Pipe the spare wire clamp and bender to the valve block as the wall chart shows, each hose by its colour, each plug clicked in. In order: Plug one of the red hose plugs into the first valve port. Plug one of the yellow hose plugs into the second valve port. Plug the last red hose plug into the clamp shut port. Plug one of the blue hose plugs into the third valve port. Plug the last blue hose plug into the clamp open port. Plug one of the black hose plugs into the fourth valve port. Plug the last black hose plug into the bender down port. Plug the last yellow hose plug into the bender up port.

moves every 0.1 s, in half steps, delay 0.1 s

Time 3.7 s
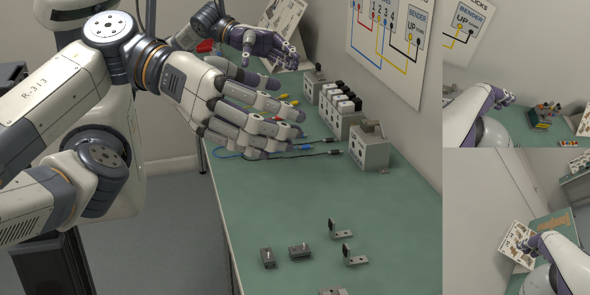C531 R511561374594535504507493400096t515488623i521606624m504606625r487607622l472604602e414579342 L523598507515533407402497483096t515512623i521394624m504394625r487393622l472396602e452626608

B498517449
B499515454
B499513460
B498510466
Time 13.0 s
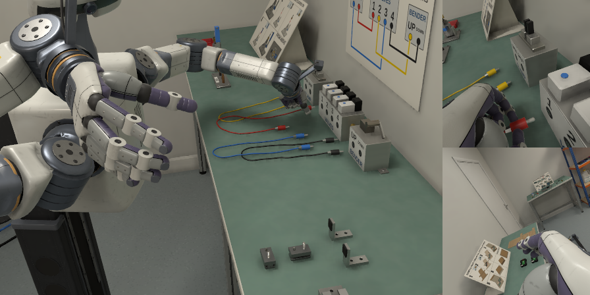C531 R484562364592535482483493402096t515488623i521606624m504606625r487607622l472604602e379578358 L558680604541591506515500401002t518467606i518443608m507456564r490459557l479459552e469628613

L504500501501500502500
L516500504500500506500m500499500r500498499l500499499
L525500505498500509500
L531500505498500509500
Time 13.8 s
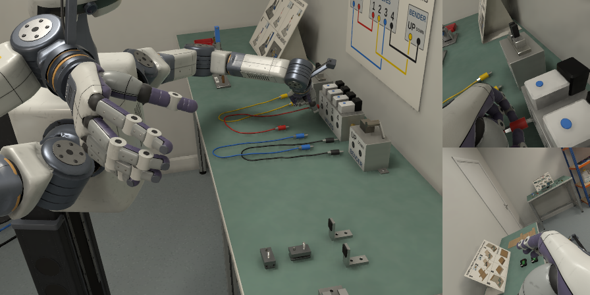C531 R484562364592535482483493402096t515488623i521606624m504606625r487607622l472604602e379578358 L565680606535593506515500401003t518466606i518443607m507455563r490457556l478458551e475632609

L513500500t501492496i503512494
L515500500t501490494i503514492e511498495
L515500500t502488493i501516490e513498494
L516498497t503486492i498518487e509500495
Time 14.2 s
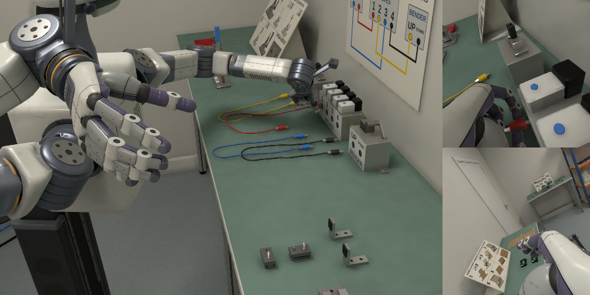C531 R484561364592535482483493402096t515488623i521606624m504606625r487607622l472604602e379578358 L567680606535594506516500401002t516466605i522442608m507455563r490457556l478458551e477632608

L515502500t505485491i503519486e509502495
L515502502t506484491i505520486
L515502502
L517502501
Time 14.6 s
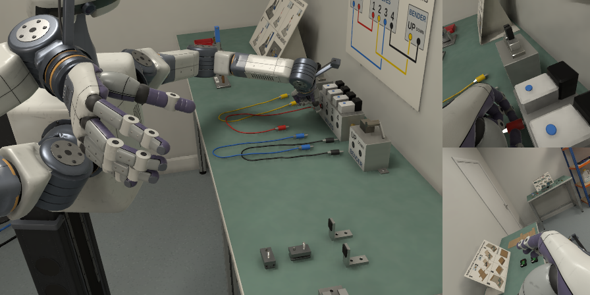C531 R484562364592535482483493402096t515488623i521606624m504606625r487607622l472604602e379579358 L568679606535593506516500401002t515465605i518442607m507455563r490457556l478458551e478632608

L517502501
L517502501
hold
hold
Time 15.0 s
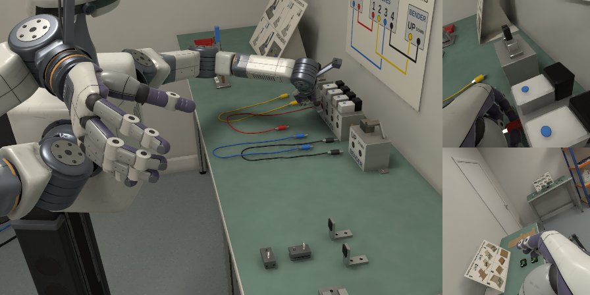C531 R484561364592535482483493402096t515488623i521606624m504606625r487607622l472604602e379578358 L569680606535593506516500401002t515465605i518442607m507455563r490457556l478458551e478632607

L509500502t505483490
L496500501
L492500500
L492500500
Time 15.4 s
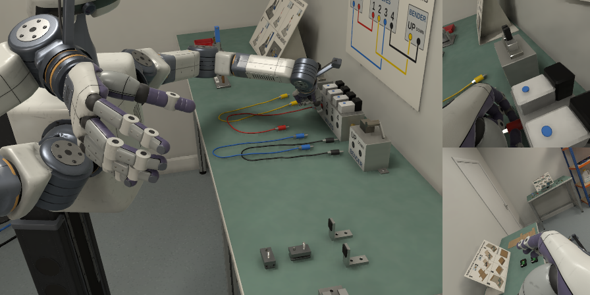C531 R484562364592535482483493402096t515488623i521606624m504606625r487607622l472604602e379578358 L568680606536593506515500401002t516465605i518443607m507455563r490457556l478458551e477632608

L494500500t503487493i504516490m500500499
hold
Lt503485491i504518488
Lt502488493i503515491
Lt501496498i501506497
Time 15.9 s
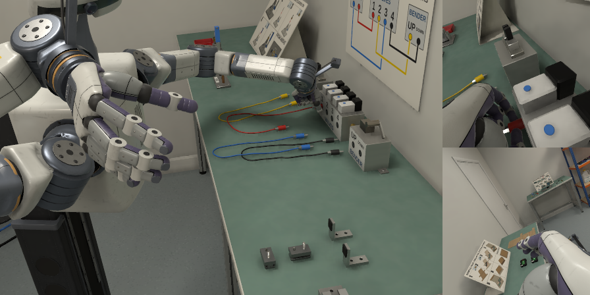C531 R484562364592535482483493402096t515488623i521606624m504606625r487607622l472604602e379578358 L568680606535593505515500401002t517465605i518442608m507455562r490457556l478458551e477632608

Lt500501500i500499500
Lt500504501i499497499
Lt500504500i500497499
hold
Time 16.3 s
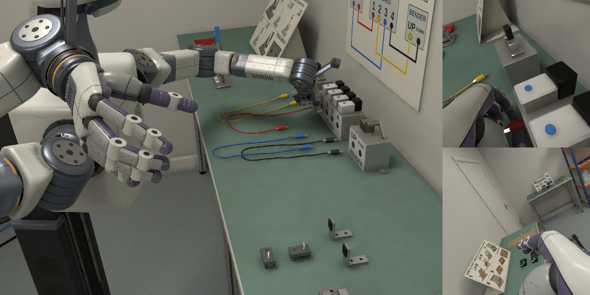C531 R484562364592535482483493402096t515488623i521606624m504606625r487607622l472604602e379579358 L568679606535593506515500401005t517467606i518440608m507455562r490457556l478458551e477632608

L498498501i500499500
L496488499
L490476501t500502500i499495500m500501504r500501502l500501501
L475466514501494498500m500502507r500502506l501502505
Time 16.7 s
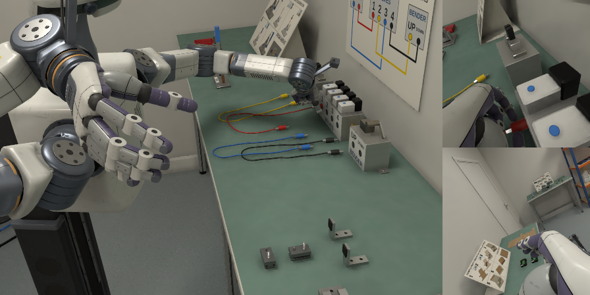C531 R484562364592535482483493402096t515488623i521606624m504606625r487607622l472604602e379579358 L567679606535593506515500401008t517470606i518438607m507455562r490457556l478458551e477631608

L457464532503484495500m500501508r500501504l500502504
L443478555502474491500m500501507r500503504l501502506
L439496569503468489500m500500505r500502504
L439512575503472489500l501501504
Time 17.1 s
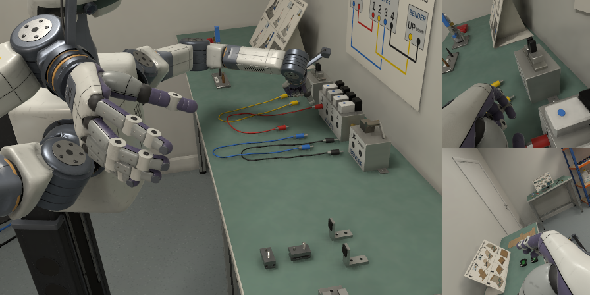C531 R484562364592535482483493402096t515488623i521606624m504606625r487607622l472604602e379579358 L559672612538592510525501403012t517472606i517434608m507457571r490459561l478460555e471627612

L447520566502482493500t500501501m500500502
L459520550501488496500r500500502
L474516531
L488508514500496500500r500499501
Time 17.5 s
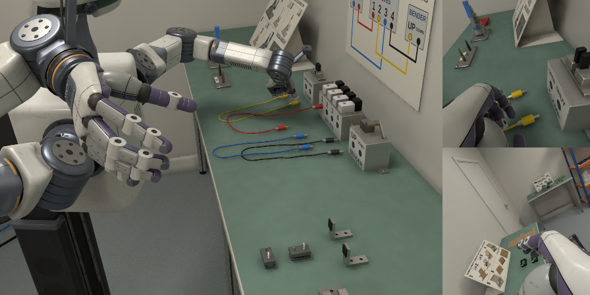C531 R484562364592535482483493402096t515488623i521606624m504606625r487607622l472604602e379579358 L549676626541589518540500408012t517473606i517433608m507457574r490461565l479461559e461620617

Lr500499501
hold
hold
hold
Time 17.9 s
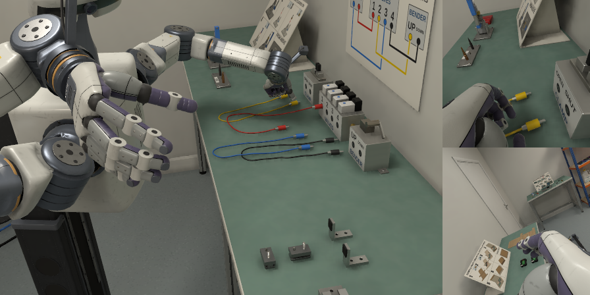C531 R484562364592535482483493402096t515488623i521606624m504606625r487607622l472604602e379579358 L547677628541589518541500409013t517473607i517433608m507457574r490460566l479461559e460619617

L504508507499502502500
L510518514497502505500
L517532522497500509500
L520540525496500514500
L519538521495502512500
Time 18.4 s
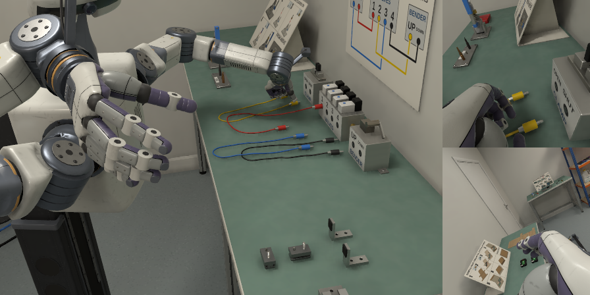C531 R484562364592535482483493402096t515488623i521606624m504606625r487607622l472604602e379578358 L549680630538591517541500409013t517473607i517433608m507457574r490460566l479461559e462621616

L512530513
L504524505
L498520501
L500514500
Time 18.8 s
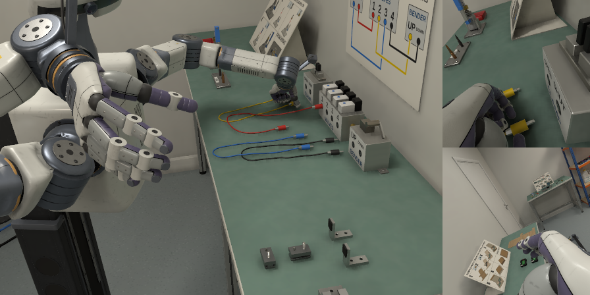C531 R484562364592535482483493402096t515488623i521606624m504606625r487607622l472604602e379578358 L551687633533593514540500408013t517473607i517433608m507457574r490460566l479461559e465626614

hold
hold
Lt501495500i501505500
hold
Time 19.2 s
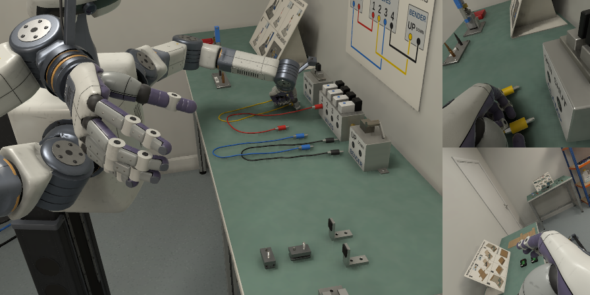C531 R484562364592535482483493402096t515488623i521606624m504606625r487607622l472604602e379578358 L551688633533593514540500408012t517472606i518434608m507457574r490460566l479461559e465626614

hold
Li500505500
Li500505500
Lt500498500i500505500
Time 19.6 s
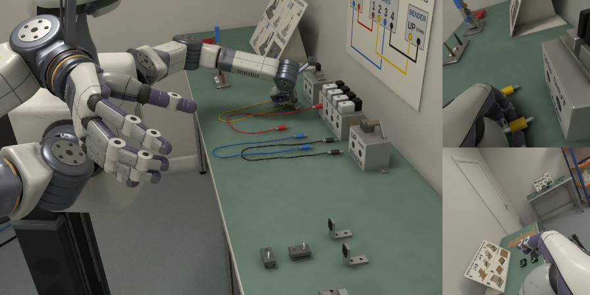C531 R484562364592535482483493402096t515488623i521606624m504606625r487607622l472604602e379579358 L551688633533593515540500408005t518469606i518440608m507457574r490460566l479461559e465626614

Lt500501500i500501500
Lt500492496i501507496m500500498r500500499l500499499
Lt501484492i503514491m500500497r500500497l500500498
Lt502479488i504518487m500500497l501500497
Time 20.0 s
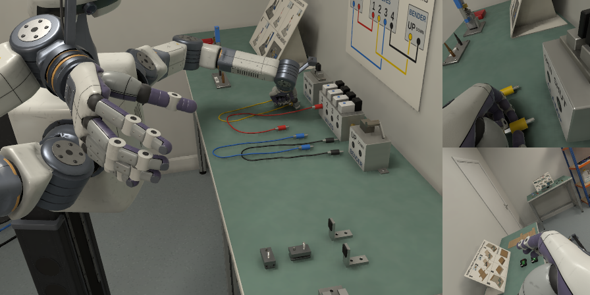C531 R484562364592535482483493402096t515488623i521606624m504606625r487607622l472604602e379579358 L551688633533593515540500408003t518468605i518442607m507457573r490460565l479461559e465626614

Lt502485492i503514491m500500497r500500497l501499497
Lt501488495i502512494m500500497r500500497l501499497
L498494501t501492497i501509496m500500497r500500497
L498482501m500500497r500500497l500500498
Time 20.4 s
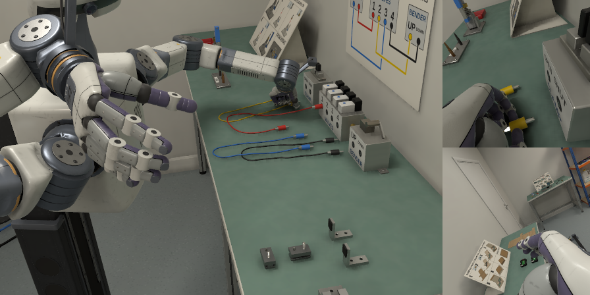C531 R484562364592535482483493402096t515488623i521606624m504606625r487607622l472604602e379579358 L551688633533593515540500408001t518466606i520442607m507457569r490460561l479460555e465626614

L499458498500502500500m500500497r500500497l500500498
L499432496502506499500m500500497l500500498
L503424476504510499500m500500497r500499498l500499498
L511440440504514499500
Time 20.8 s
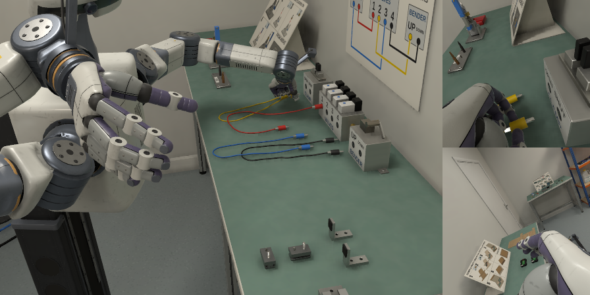C531 R484562364592535482483493402096t515488623i521606624m504606625r487607622l472604602e379578358 L551677631534593514536501407002t518466606i518442607m507457565r490460558l479460552e463622616

L519466411506516498500t501490495i502511494m500499498r500499499l500499499
L525486396506518498500t502488494i503513493r499499499l500499499e531518486
L526500392506518498500t502486492i503515491m500499499e538524482
L526502392506518498500i503514492m500499499r499499499
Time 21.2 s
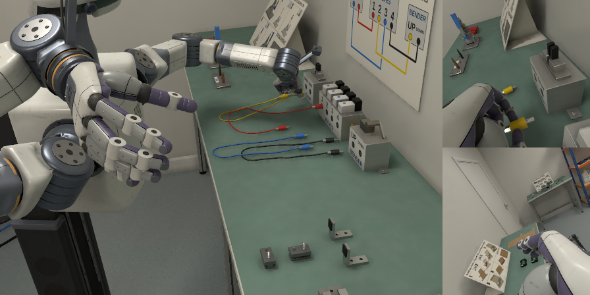C531 R484562364592535481483493402096t515488623i521606624m504606625r487607622l472604602e379578358 L556672612537592514525505403002t518466606i518443607m507456563r490458557l478458551e468625613

L522510399505516496500t501491495i502510495r500499499
L521524416503514497500t501491496i502509495
L514536443502510499500r500499499
L509536474
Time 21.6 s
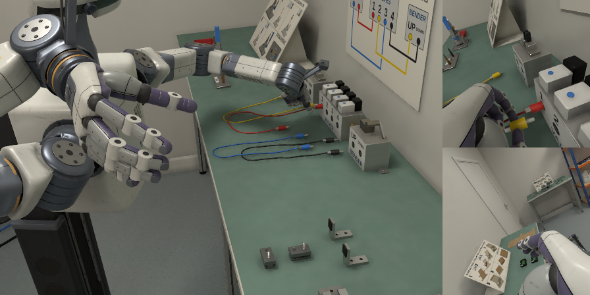C531 R484562364592535482483493402096t515488623i521606624m504606625r487607622l472604602e379578358 L560676594540591513515507401002t518466606i520442608m507455562r490458556l478458551e476632609

L503526495
hold
L500504500
hold
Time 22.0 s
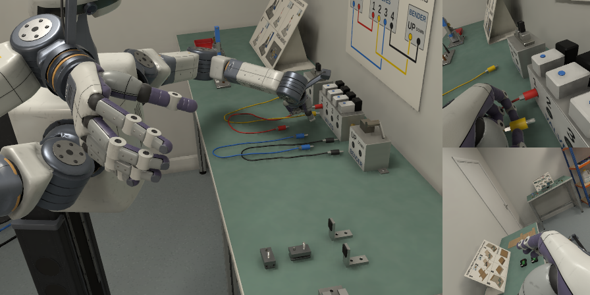C531 R484562364592535482483493402096t515488623i521606624m504606625r487607622l472604602e379579358 L560680593540591512515507401002t518466606i520442608m507455562r490457556l478458551e476634608

hold
hold
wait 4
L506500500501496502500
L513500502501492504500
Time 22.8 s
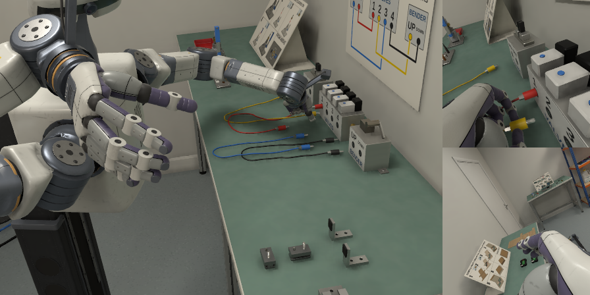C531 R484562364592535482483493402096t515488623i521606624m504606625r487607622l472604602e379579358 L560680593540591513515507401002t518466606i520442608m507455562r490457556l478458551e477634607

L521500500500488506500
L525500501498484507500
L525498501499488504500
L524500503
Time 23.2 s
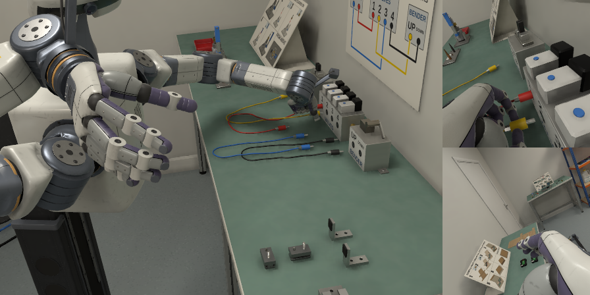C531 R484562364592535482483493402096t515488623i521606624m504606625r487607622l472604602e379579358 L564680594534593515524507403002t518466606i520442608m507455562r490457556l478458551e483637603

L520500502
L515500502t503491496
L513498500500500500500t503490495i500511494
L513500500t503488494i501513493
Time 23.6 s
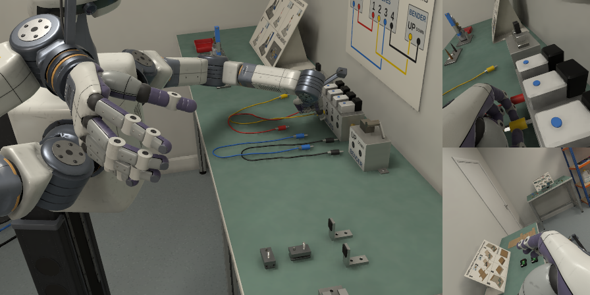C531 R484561364592535482483493402096t515488623i521606624m504606625r487607622l472604602e379579358 L567680594534593516525508403002t518466606i520442608m507455562r490457556l478458551e485638601

L513500500t504486492i503514491
L513500502t504484491i504516490
L515500502t504482490i504518489
L515500502t505480488i505519487
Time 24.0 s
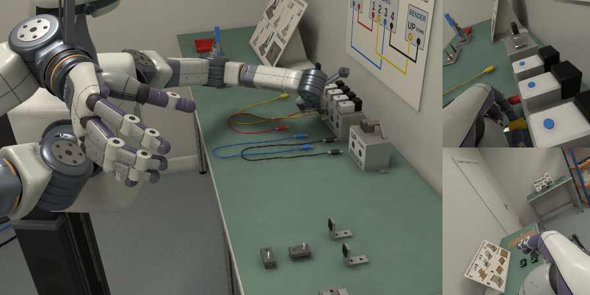C531 R484561364592535482483493402096t515488623i521606624m504606625r487607622l472604602e379579358 L568680594534593516525508403002t517466605i518442607m507455562r490457556l478458551e486638600

L517500501
L517502501
L515500500
L515500500
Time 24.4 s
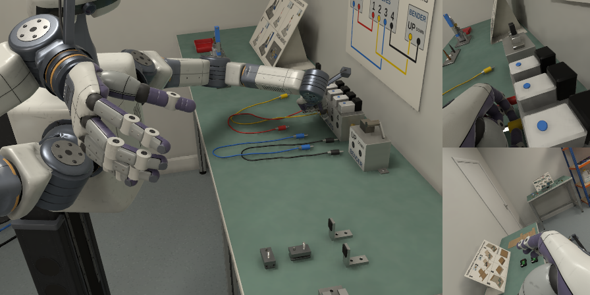C531 R484561364592535482483493402096t515488623i521606624m504606625r487607622l472604602e379579358 L570680594534593516525508403001t517465605i518442607m507455562r490457556l478458551e487638600

L517500501
L519500501t504481488
hold
L515500502
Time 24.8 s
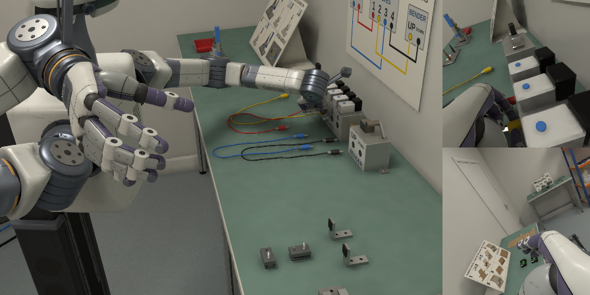C531 R483561364592534482483493402096t515488623i521606624m504606625r487607622l472604602e379579358 L570680595534593516525508403001t515465605i518442607m507455562r490457556l478458551e487638599

L506500500e499490504
L496500499
L496500499
hold
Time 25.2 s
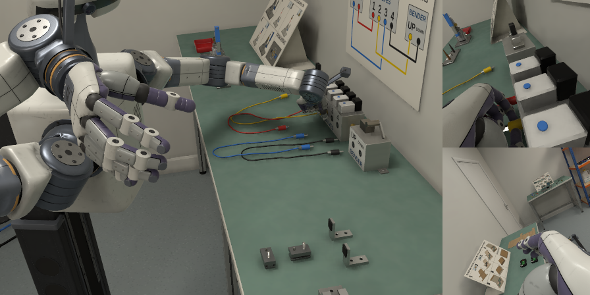C531 R484561364592535482483493402096t515488623i521606624m504606625r487607622l472604602e379579358 L570680595534592516525508403001t516465605i518442607m507455562r490457556l478458551e486637600

Lt503483490i504518489
Lt502487493i503515492
Lt501490495i502512494r500499499
Lt501495497i501507497
Lt500499500i500501500r500501500
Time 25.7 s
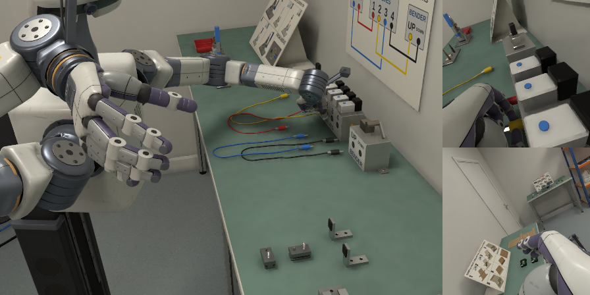C531 R484562364592535482483493402096t515488623i521606624m504606625r487607622l472604602e379579358 L569680594534593516524508403003t517466606i518441608m507455562r490457555l478458551e486637600

L498500501t500502500i500499500r500501500
Lt500504501i500497499
hold
Lt500502499
Lt500500499i499498500m500501502r500501502l500501501
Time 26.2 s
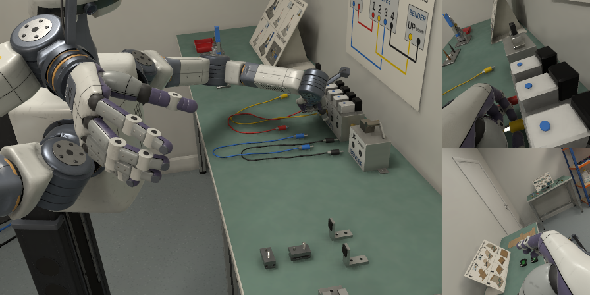C531 R484562364592535482483493402096t515488623i521606624m504606625r487607622l472604602e379579358 L569680595534593516525508403008t517470606i518439607m507455562r490458556l478458551e486637601

Lm500501507r500501506l500502504
L498494499t501500500m500501508r500501505l500501503
L494484500m500501507l501501505
L480472496500502500500t501503500i500497500m500500505r500500502l501501504
L458462494498504499500r500500502l501501504
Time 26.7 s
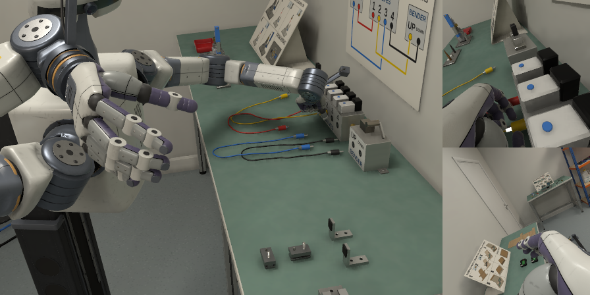C531 R484562364592535482483493402096t515488623i521606624m504606625r487607622l472604602e379579358 L569678594534593516524508403008t517469606i518437607m507457570r490459561l478460555e486636601

L434466489498510499500m499500502r500500502
L412482485495516497500t500501501r500500502l500500502
L398498481493520496500m500500501r500500502
L394504480493520496500r500500502
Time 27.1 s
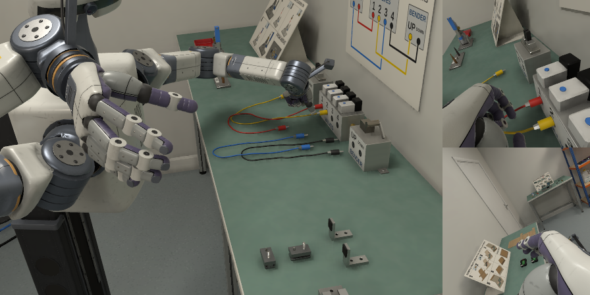C531 R484562364592535482483493402096t515488623i521606624m504606625r487607622l472604602e379579358 L554672592537592511516505401012t518472606i518434607m506457574r490459564l479461559e472629611

L398510481493518498500
L409518482495514497500r500501501
L428522484496510499500
L451520490
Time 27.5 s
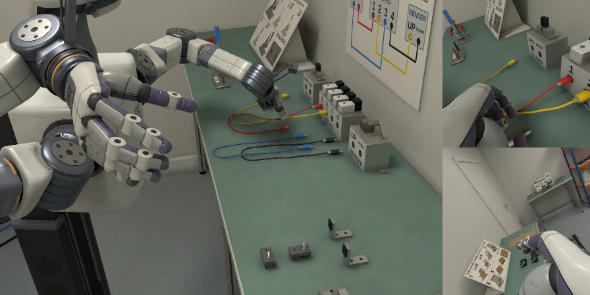C531 R484562364592535482483493402096t515488623i521606624m504606625r487607622l472604602e379579358 L536674588540592504506502400012t518473607i518434607m506456574r490459565l479461560e460620617

L474512495498504501500
L491506498498502501500
hold
hold
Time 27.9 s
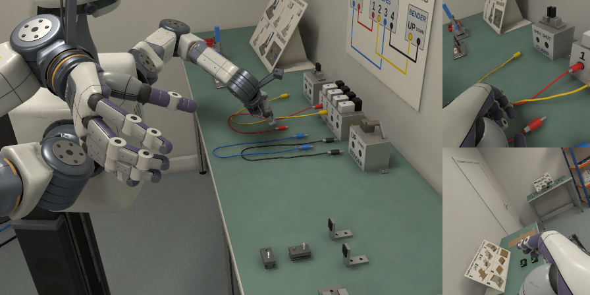C531 R484562364592535482483493402096t515488623i521606624m504606625r487607622l472604602e379579358 L529677587540592501503500400012t518473607i518434607m506456574r490460566l479461560e456615618

L500500500
hold
L502504501500496500500
L509510503501492502500
L519520507501486504500
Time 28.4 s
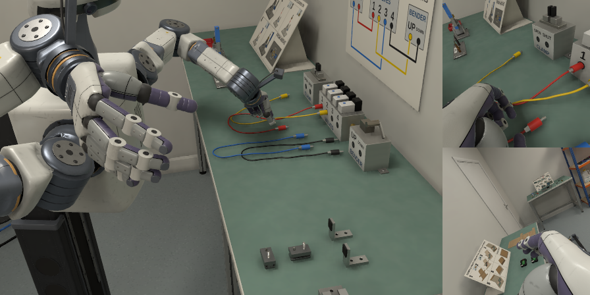C531 R484562364592535482483493402096t515488623i521606624m504606625r487607622l472604602e379579358 L529677587540592501504500400012t518473607i518434607m506456574r490460566l479461560e456616618

L524528511499482504500
L524530511499480504500
L519528509499480504500
L514526504
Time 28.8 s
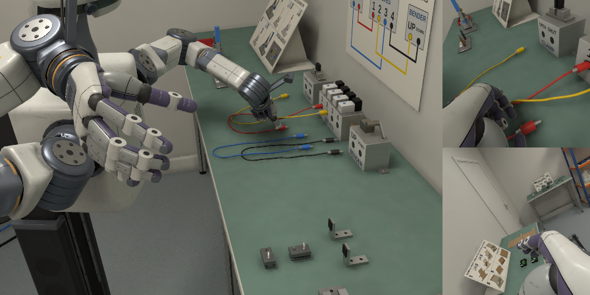C531 R484562364592535482483493402096t515488623i521606624m504606625r487607622l472604602e379579358 L534682589537593506515500401012t518473607i518434607m506456574r490460566l479461560e461623616

L507524504501494502500
L503524503e506504498
L501520502
L500510500
